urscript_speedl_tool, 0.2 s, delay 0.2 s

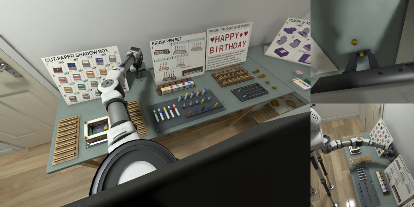R -132 629 701, -3 99 15, -95 2 -32, 30. Base. Camera 637, 0 82 57, 100 0 0

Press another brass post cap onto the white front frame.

speedl(in_tool([0.000, 0.000, 0.000, 0.00, 0.00, 0.00]), a=5)
rq_move(255)
set_base([0.000, 0.000, 0.00])
